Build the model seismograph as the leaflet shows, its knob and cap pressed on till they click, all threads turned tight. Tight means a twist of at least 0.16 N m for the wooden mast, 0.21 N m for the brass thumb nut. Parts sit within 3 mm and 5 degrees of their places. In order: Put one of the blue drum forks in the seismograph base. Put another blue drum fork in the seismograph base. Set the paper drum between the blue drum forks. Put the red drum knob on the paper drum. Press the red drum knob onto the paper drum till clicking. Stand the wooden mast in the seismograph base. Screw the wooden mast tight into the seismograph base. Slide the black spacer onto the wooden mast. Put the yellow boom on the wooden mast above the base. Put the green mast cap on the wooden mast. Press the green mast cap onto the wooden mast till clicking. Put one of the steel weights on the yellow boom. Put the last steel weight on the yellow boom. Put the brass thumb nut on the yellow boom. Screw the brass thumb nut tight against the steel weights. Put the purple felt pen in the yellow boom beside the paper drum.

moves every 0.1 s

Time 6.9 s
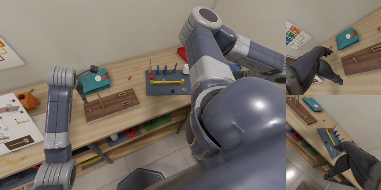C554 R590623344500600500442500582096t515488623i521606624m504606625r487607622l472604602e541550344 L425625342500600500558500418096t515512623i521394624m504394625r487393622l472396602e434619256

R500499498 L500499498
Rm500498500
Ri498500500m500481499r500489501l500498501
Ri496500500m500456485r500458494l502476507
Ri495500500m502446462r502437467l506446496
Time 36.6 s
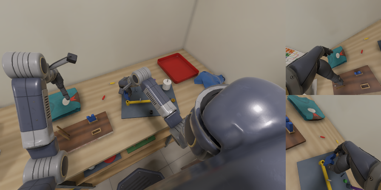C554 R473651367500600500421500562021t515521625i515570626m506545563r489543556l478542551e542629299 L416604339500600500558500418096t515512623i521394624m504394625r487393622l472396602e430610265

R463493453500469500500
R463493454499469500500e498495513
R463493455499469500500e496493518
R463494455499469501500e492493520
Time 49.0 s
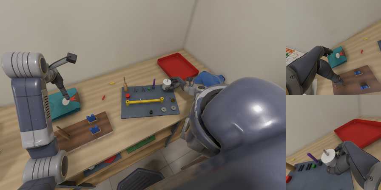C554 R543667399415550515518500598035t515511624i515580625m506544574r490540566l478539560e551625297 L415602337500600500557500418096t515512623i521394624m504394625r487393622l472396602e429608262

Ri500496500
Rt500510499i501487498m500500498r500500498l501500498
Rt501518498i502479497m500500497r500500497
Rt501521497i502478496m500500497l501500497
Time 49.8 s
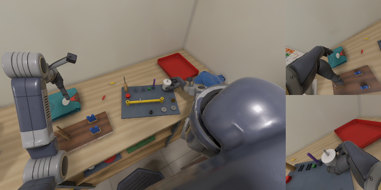C554 R543667399415550515518500598033t515513624i514578625m506544568r490540561l479540555e551625297 L415602337500600500557500418096t515512623i521394624m504394625r487393622l472396602e429608262

Rm500500497l500500498
R500498498m500500497r500501497l500500498
R499493498
R499487498m500501498r500501498l500501498
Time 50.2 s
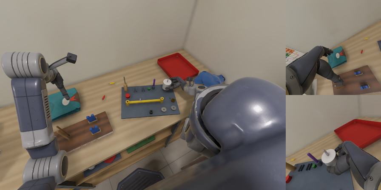C554 R543666399415550515518500598033t514513624i514578625m506544565r490541558l479540553e551626297 L415602337500600500557500418096t515512623i521394624m504394625r487393622l472396602e429608262

R500479499e503501495
R500473499e503501495
R500467498m500500499r500501499l500501499e501500496
R500462499
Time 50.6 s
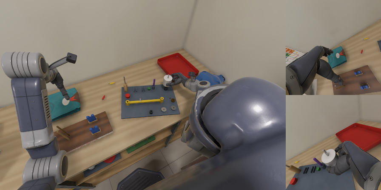C554 R543655399415550515518500598033t514513624i514578625m506545563r490541557l478541551e552626295 L415602337500600500557500418096t515512623i521394624m504394625r487393622l472396602e429608262

R500458499
R500457499
R500461499
R500466499
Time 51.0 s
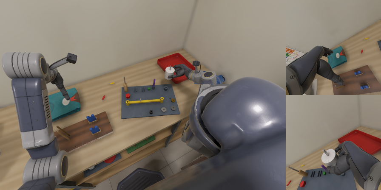C554 R543638399415551516518500598033t514513624i514578625m506545563r490542556l478542551e553626295 L415603337500600500557500418096t515512623i521394624m504394625r487393622l472396602e429608262

R499473498
R500479498
R500488499
hold
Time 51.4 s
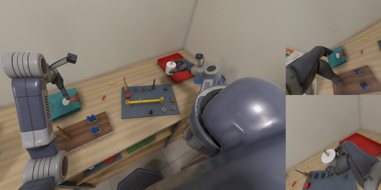C554 R543629399415550516518500598033t514513624i514578625m506545563r490542556l478542551e554625296 L415603337500600500557500418096t515512623i521394624m504394625r487393622l472396602e429608262

hold
hold
R494499498500498499500
R482501498500495497500
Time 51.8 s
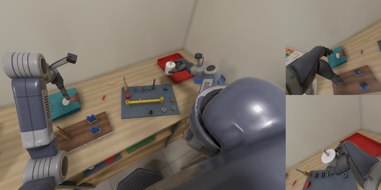C554 R541629399415551513516500599033t514513624i514578625m506545563r490542556l478542551e554625297 L415603337500600500557500418096t515512623i521394624m504394625r487393622l472396602e429608262

R466503497500489494500
R450505494499483490500
R437507491500478486500
R427508485502473482500
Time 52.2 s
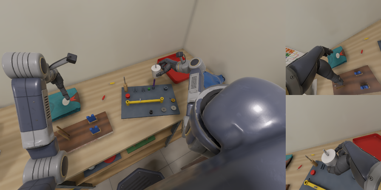C554 R518633396425566490487500599033t514513624i514578625m506545563r490542556l478542551e552624300 L415603337500600500557500418096t515512623i521394624m504394625r487393622l472396602e429608262

R421508478505468478500
R419508470510464475500e483493520
R420507463515462473500e478494518
R421505457521460474500e476495515
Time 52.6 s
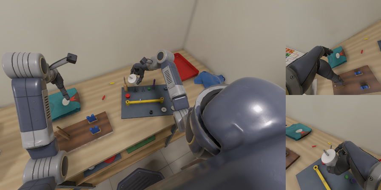C554 R483638381469591474435500576033t515513624i514578625m506545563r490542556l478542551e545621308 L415603337500600500557500418096t515512623i521394624m504394625r487393622l472396602e429608262

R424504450526457476500e475498509
R426502443531456480500e474501501
R429500436534455486500e476505492
R435498430533454492500e480508485
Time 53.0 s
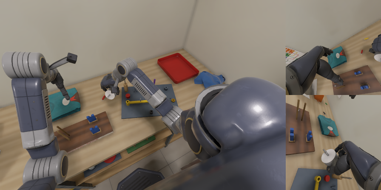C554 R452641359503599514401500515033t515513624i514578625m506545563r490542556l478542551e535624312 L416604339500600500558500418096t515512623i521394624m504394625r487393622l472396602e430610264

R444496429529457498500e485509482
R455495434523464503500e490508482
R466495443517471505500e494507485
R476496455511478505500e496504489
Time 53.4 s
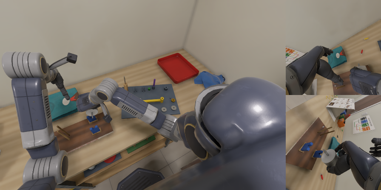C554 R433639333484589543407501464033t515513624i514578625m506545563r490542556l478542551e530627305 L416604339500600500558500418096t515512623i521394624m504394625r487393622l472396602e430610265

R486497469506485504500e498502493
R494498484503492502500e499501497
R498499494
hold
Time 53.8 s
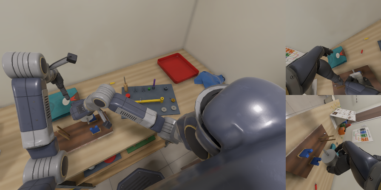C554 R430638327477586545411500454033t515513624i514578625m506545563r490542556l478542551e529628302 L416604339500600500558500419096t515512623i521394624m504394625r487393622l472396602e430610265

R501499500
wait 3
R501500499
hold
R501500500
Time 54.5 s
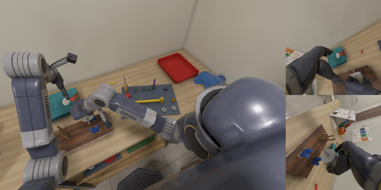C554 R430638328477586545411500455033t515513624i514578625m506545563r490542556l478542551e529628302 L416604339500600500558500418096t515512623i521394624m504394625r487393622l472396602e430610265

hold
R501499499
hold
R501505499
R500512499
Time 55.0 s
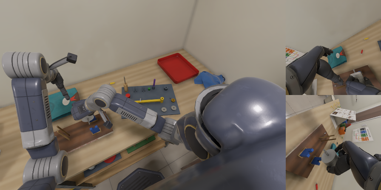C554 R430640328477587545411500455033t515513624i514578625m506545563r490542556l478542551e530628302 L416604339500600500558500418096t515512623i521394624m504394625r487393622l472396602e430610265

R500519499
R501524499
R501525499
R500522499
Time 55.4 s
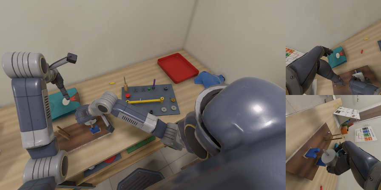C554 R430651328477587545411500455033t515513624i514578625m506545563r490542556l478542551e532630297 L416604339500600500558500418096t515512623i521394624m504394625r487393622l472396602e430610265

R500516499
R501511499
R501507499
R500504499t500522496i504477496r499501500
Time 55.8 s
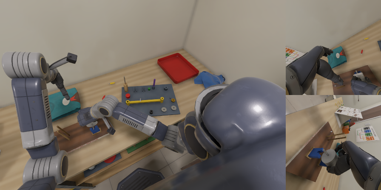C554 R430656328477587545411500455033t515513624i514578625m506545563r490542556l478542551e533631295 L416604339500600500558500418096t515512623i521394624m504394625r487393622l472396602e430610265

hold
R501500498
hold
hold
hold
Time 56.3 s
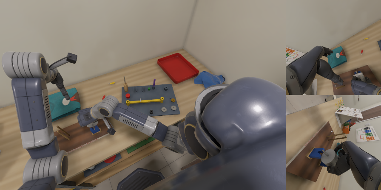C554 R430656328477587545411500455033t514513624i516577626m506545563r489543556l478542551e533631294 L416604339500600500558500419096t515512623i521394624m504394625r487393622l472396602e430610265

hold
Rt503523496
hold
hold
R500500499
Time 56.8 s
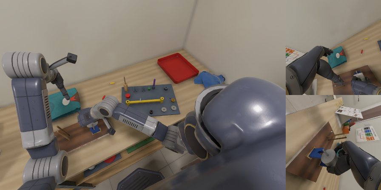C554 R430656328477587545411500455033t515513624i516578626m506545563r489543556l478542551e533631294 L416604339500600500558500418096t515512623i521394624m504394625r487393622l472396602e430610265

R500502499500501500500
R499504499500502500500
R499505499
R499505499500502500500
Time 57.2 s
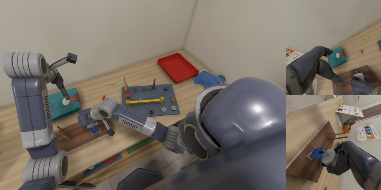C554 R430658328478587545410500457033t515513624i516578626m506545563r489543556l478542551e533631294 L416604339500600500558500418096t515512623i521394624m504394625r487393622l472396602e430610265

R500505498501502500500
R500504498501502500500
R499504498
R500505499
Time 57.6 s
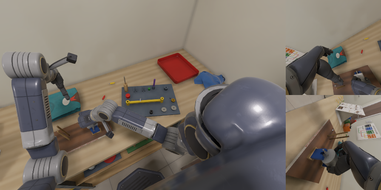C554 R429660327480586546409500459033t515513624i516578626m506545563r489543556l478542551e533632293 L416604339500600500558500419096t515512623i521394624m504394625r487393622l472396602e430610265

R501505499t503523496i501478495
R500505499
R500504499
R501503499
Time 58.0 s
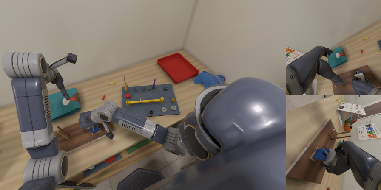C554 R429663327479586546409500459033t516513624i514577625m506545563r489543556l478542551e534632292 L416604339500600500558500419096t515512623i521394624m504394625r487393622l472396602e430610265

R501503499
R500504499
R500504499
R501503499
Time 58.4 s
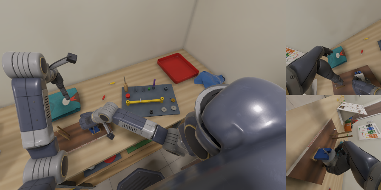C554 R429665327479586546409500459033t516513624i514577625m506545563r489543556l478542551e534632292 L416604339500600500558500418096t515512623i521394624m504394625r487393622l472396602e430610265

R501502499
hold
hold
Rt500512499i501489499
Rt501500500i500499500
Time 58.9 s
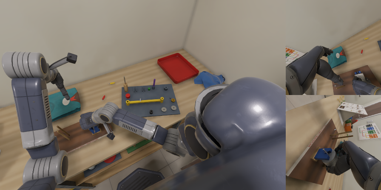C554 R429665327479586546409500459033t516513624i514578625m506545563r489543556l478542551e534632291 L416604339500600500558500418096t515512623i521394624m504394625r487393622l472396602e430610265

Rt500498500i500501500
Rt501497500i500502500
R500500500t500497500i500503500
Rt500493500i500509500m500499503r500499502l500499501
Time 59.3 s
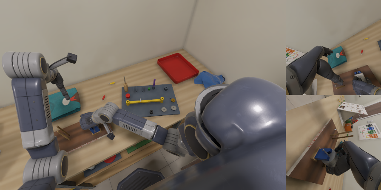C554 R429665327480586546409500459038t516509624i514581625m506545563r489543556l478542551e534632291 L416604339500600500558500418096t515512623i521394624m504394625r487393622l472396602e430610265

Rt500491500i501512500m500499506r500499504l501498505
Rt500494500m500500506l500499504
Rt499497500m500500506r500499506l501498504
Rm500500505l501499504
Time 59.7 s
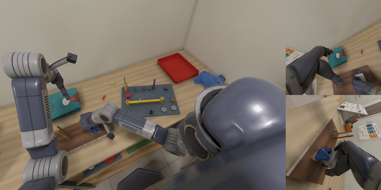C554 R429665327479586546409500459052t516501624i515592626m506544570r490541561l478540555e534632292 L416604339500600500558500418096t515512623i521394624m504394625r487393622l472396602e430610265

Rm500500504r500499504l501500504
hold
R501496498r500500502
R502489496m500500501l500500501
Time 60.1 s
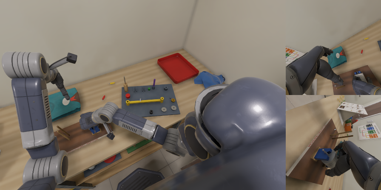C554 R429665327479586546409500459052t515501624i515592625m506544574r490540565l479539559e534632291 L416604339500600500558500419096t515512623i521394624m504394625r487393622l472396602e430610265

R504481493
R505473491500501500500
R508469494497504499500
R514467501493510498500
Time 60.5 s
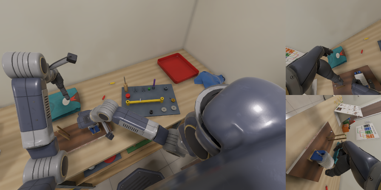C554 R432654325481587545408500461052t515501624i515592625m506544574r490541566l478539560e534632291 L416604339500600500558500418096t515512623i521394624m504394625r487393622l472396602e430610265

R519474512489516497500
R522488523486521496500
R524498531484523497500
R525502532482524498500
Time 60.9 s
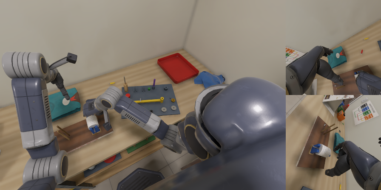C554 R442648333496596529401499490052t515501625i515592625m506544574r490541566l478539560e532631295 L416604339500600500558500418096t515512623i521394624m504394625r487393622l472396602e430610265

R525502532482524500500
R525503532483524502500
R526503532483525503500
R527503532484524504500
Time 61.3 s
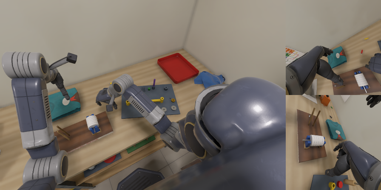C554 R453649347500600502404500528052t515501625i515592625m506544574r490541566l478539560e533630297 L416604339500600500558500418096t515512623i521394624m504394625r487393622l472396602e430610265

R527503532485524506500
R528503531485524508500
R528504531486524510500
R528504530487524511500
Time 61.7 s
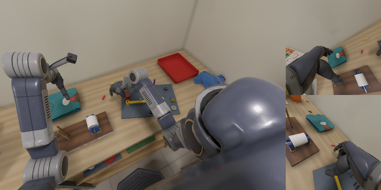C554 R465651361485597481421500561052t515501625i515592625m506544574r490541566l478539560e534630297 L416604339500600500558500418096t515512623i521394624m504394625r487393622l472396602e430610265

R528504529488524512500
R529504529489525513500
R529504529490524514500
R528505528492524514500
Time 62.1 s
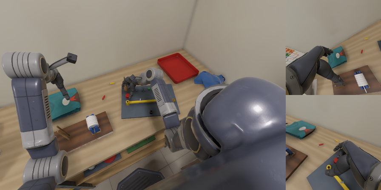C554 R476653374457587474449500586052t515501625i515592625m506544574r490541566l478539560e536631295 L416604339500600500558500418096t515512623i521394624m504394625r487393622l472396602e430610265

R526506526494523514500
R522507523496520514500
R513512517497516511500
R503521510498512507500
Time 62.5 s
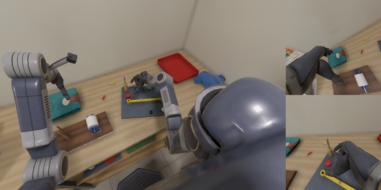C554 R484656385434574485478500597052t515501625i515592625m506544574r490541566l478539560e536632292 L416604339500600500558500418096t515512623i521394624m504394625r487393622l472396602e430610265

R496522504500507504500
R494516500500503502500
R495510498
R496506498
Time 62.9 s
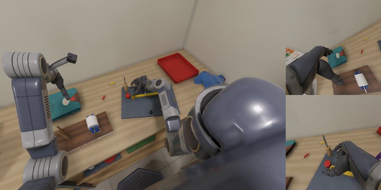C554 R483664387430571488484501599052t515501625i515592625m506544574r490541566l478539560e536632290 L416604339500600500558500419096t515512623i521394624m504394625r487393622l472396602e430610265

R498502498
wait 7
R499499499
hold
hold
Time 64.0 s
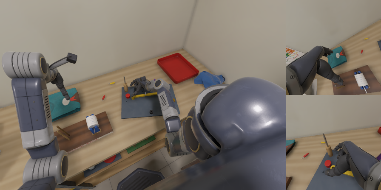C554 R482665387430571488484500599052t515501625i515592625m506544574r490541566l478539560e536632290 L416604339500600500558500419096t515512623i521394624m504394625r487393622l472396602e430610265

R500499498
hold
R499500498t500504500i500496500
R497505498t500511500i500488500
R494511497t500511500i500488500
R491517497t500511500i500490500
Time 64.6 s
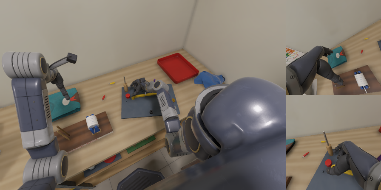C554 R480668386430571488484501599038t515510625i515582626m506544574r490541566l478539560e536632290 L416604339500600500558500418096t515512623i521394624m504394625r487393622l472396602e430610265

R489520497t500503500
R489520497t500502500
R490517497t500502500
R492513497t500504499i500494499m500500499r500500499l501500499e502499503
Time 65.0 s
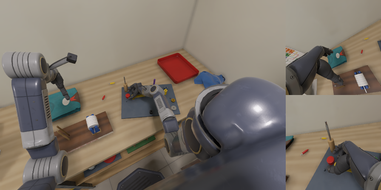C554 R476676385430571488484501599031t515515625i515577626m506544574r490541566l478539560e535632290 L416604339500600500558500419096t515512623i521394624m504394625r487393622l472396602e430610265

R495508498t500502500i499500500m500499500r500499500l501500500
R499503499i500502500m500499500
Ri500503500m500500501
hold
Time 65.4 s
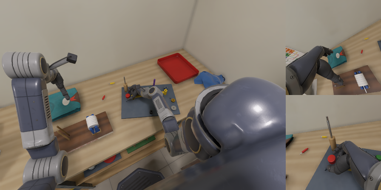C554 R474679385430571488484500599029t515516625i515577625m506543575r490540566l479539560e535632291 L416604339500600500558500418096t515512623i521394624m504394625r487393622l472396602e430610265

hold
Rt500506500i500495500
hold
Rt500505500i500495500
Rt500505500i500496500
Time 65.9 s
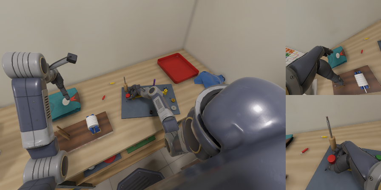C554 R474679385430571488484500599021t515522625i515572625m506543575r490540566l479539560e535632291 L416604339500600500558500418096t515512623i521394624m504394625r487393622l472396602e430610265

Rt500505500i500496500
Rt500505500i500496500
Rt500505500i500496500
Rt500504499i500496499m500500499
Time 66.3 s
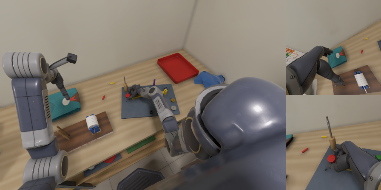C554 R474679385430571488484500599016t515526625i515569626m506543575r490540566l479539560e535632291 L416604339500600500558500419096t515512623i521394624m504394625r487393622l472396602e430610265

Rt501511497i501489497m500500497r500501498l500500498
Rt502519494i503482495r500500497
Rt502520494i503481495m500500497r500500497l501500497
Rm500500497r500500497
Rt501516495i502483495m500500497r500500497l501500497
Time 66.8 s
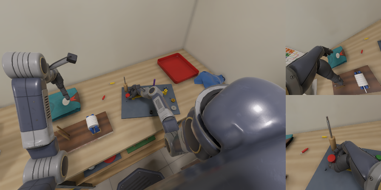C554 R474679385430571488484501599013t515528624i516568625m507544570r490540563l479539557e536632291 L416604339500600500558500418096t515512623i521394624m504394625r487393622l472396602e430610265

Rt500510497i501489497m500500497r500500497
Rt500508498i500492498m500500497r500500497l500500498
R500497499m500500497r500501497l500500498
R500491499m500500497l500500498
